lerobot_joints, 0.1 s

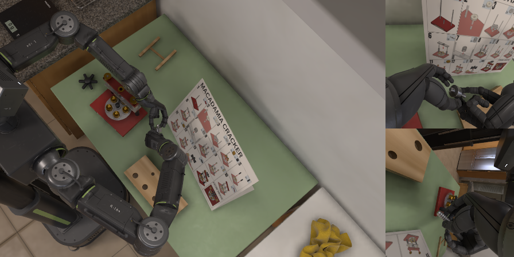R joints 81 80 -104 117 131 -44 -142, 412 -223 128, 58 41 -71, -66 74 -11, 6, tips 12 28 104, 20 46 105, 5 47 105, -9 36 47, -18 35 43. L joints 90 4 -107 87 93 -37 98, 436 -200 147, -53 -62 -58, -80 15 58, 38, tips 13 -12 105, 20 -63 105, 5 -63 105, -8 -34 55, -18 -33 50. Torso joints 738. Base. Camera 155 -612 1550, 25 21 -94, 74 -67 4
{"right_j1.pos": 80.7, "right_j2.pos": 80.2, "right_j3.pos": -103.7, "right_j4.pos": 117.0, "right_j5.pos": 130.8, "right_j6.pos": -44.0, "right_j7.pos": -141.5, "right_grip.pos": 8, "right_thumb_x.pos": 11.8, "right_thumb_y.pos": 28.1, "right_thumb_z.pos": 104.1, "right_index_x.pos": 19.8, "right_index_y.pos": 46.4, "right_index_z.pos": 105.4, "right_middle_x.pos": 4.7, "right_middle_y.pos": 47.5, "right_middle_z.pos": 105.3, "right_ring_x.pos": -8.7, "right_ring_y.pos": 35.8, "right_ring_z.pos": 46.9, "right_little_x.pos": -18.4, "right_little_y.pos": 35.1, "right_little_z.pos": 42.8, "left_j1.pos": 89.7, "left_j2.pos": 4.4, "left_j3.pos": -107.4, "left_j4.pos": 86.6, "left_j5.pos": 92.6, "left_j6.pos": -36.7, "left_j7.pos": 97.7, "left_grip.pos": 47, "left_thumb_x.pos": 13.0, "left_thumb_y.pos": -12.1, "left_thumb_z.pos": 104.8, "left_index_x.pos": 19.9, "left_index_y.pos": -62.9, "left_index_z.pos": 105.3, "left_middle_x.pos": 5.1, "left_middle_y.pos": -62.9, "left_middle_z.pos": 105.4, "left_ring_x.pos": -8.1, "left_ring_y.pos": -33.6, "left_ring_z.pos": 55.5, "left_little_x.pos": -18.2, "left_little_y.pos": -32.6, "left_little_z.pos": 49.7, "t1.pos": 737.5, "forward.pos": 0.0, "left.pos": 0.0, "turn_left.pos": 0.0}

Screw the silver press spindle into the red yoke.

{"right_j1.pos": 80.7, "right_j2.pos": 80.2, "right_j3.pos": -103.7, "right_j4.pos": 117.0, "right_j5.pos": 130.8, "right_j6.pos": -44.0, "right_j7.pos": -141.6, "right_grip.pos": 0, "right_thumb_x.pos": 13.2, "right_thumb_y.pos": 45.9, "right_thumb_z.pos": 97.2, "right_index_x.pos": 17.9, "right_index_y.pos": 37.1, "right_index_z.pos": 101.8, "right_middle_x.pos": 4.4, "right_middle_y.pos": 39.3, "right_middle_z.pos": 101.4, "right_ring_x.pos": -9.0, "right_ring_y.pos": 35.2, "right_ring_z.pos": 47.5, "right_little_x.pos": -17.8, "right_little_y.pos": 34.3, "right_little_z.pos": 43.5, "left_j1.pos": 89.4, "left_j2.pos": 4.0, "left_j3.pos": -107.7, "left_j4.pos": 86.7, "left_j5.pos": 91.8, "left_j6.pos": -36.1, "left_j7.pos": 99.2, "left_grip.pos": 37, "left_thumb_x.pos": 13.0, "left_thumb_y.pos": -16.6, "left_thumb_z.pos": 104.8, "left_index_x.pos": 19.9, "left_index_y.pos": -57.9, "left_index_z.pos": 105.3, "left_middle_x.pos": 5.1, "left_middle_y.pos": -57.9, "left_middle_z.pos": 105.4, "left_ring_x.pos": -8.1, "left_ring_y.pos": -33.6, "left_ring_z.pos": 55.6, "left_little_x.pos": -18.1, "left_little_y.pos": -32.7, "left_little_z.pos": 49.6, "t1.pos": 737.6, "forward.pos": 0.1, "left.pos": -0.2, "turn_left.pos": 0.0}
